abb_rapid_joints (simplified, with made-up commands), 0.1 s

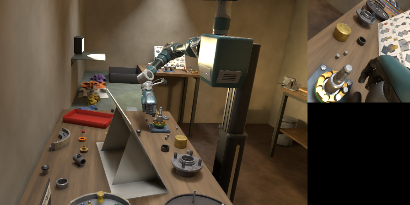R joints 50 77 -85 124 101 -44 -58, 295 -160 76, -9 4 -100, 0 100 4, 9, tips 17 30 107, 18 64 108, 6 44 74, -10 40 66, -22 39 59. Torso joints 807. Base. Camera 566 1112 555, -20 -93 -29, -98 18 8
MoveAbsJ [49.7,76.7,-84.9,124.4,100.6,-44.1,-58.1], v10, fine, tool0;
g_MoveTo 8.5;
Set_thumb [17.4,30.2,106.6];
Set_index [17.9,63.8,107.8];
Set_middle [6.1,43.6,73.8];
Set_ring [-9.9,40.3,65.9];
Set_little [-21.7,39.5,59.2];
Set_torso [806.9];
Set_base [0.0,0.0,0.0];

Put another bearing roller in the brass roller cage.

MoveAbsJ [51.8,71.0,-84.6,125.5,99.1,-52.1,-59.4], v300, fine, tool0;
g_MoveTo 13.9;
Set_thumb [17.4,26.4,106.6];
Set_index [16.9,67.6,107.8];
Set_middle [6.0,43.8,74.0];
Set_ring [-9.9,40.3,66.0];
Set_little [-21.7,39.7,59.1];
Set_base [-0.1,-0.1,0.0];
